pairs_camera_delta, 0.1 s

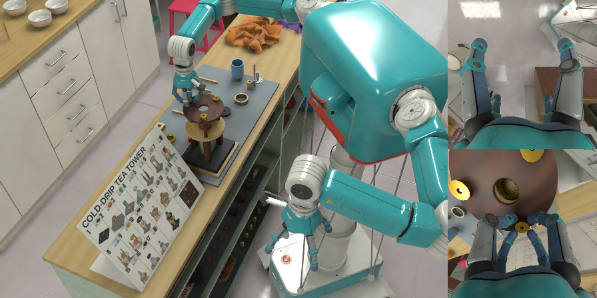R -120 -168 1599, 5 68 73, -100 -3 9, 27, tips 0 -20 123, 20 0 122, 0 21 122, -21 0 122. L 167 200 1040, 5 68 73, -34 -68 65, 126, tips 0 73 123, 73 0 123, 0 -73 123, -73 0 123. Base. Camera 2118, -5 -68 -73

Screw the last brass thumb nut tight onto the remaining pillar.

R: position x=+0 y=+0 z=+0 rotation rx=-1.5 ry=-20.5 rz=-22.1 grip=+3 thumb thumb_x=+0 thumb_y=-1 thumb_z=+0 index index_x=+2 index_y=+0 index_z=+0 middle middle_x=+0 middle_y=+1 middle_z=+0 ring ring_x=-1 ring_y=+0 ring_z=+1 | L: position x=+0 y=+0 z=+0 | base forward=+0 left=+0 turn_left=+0.0
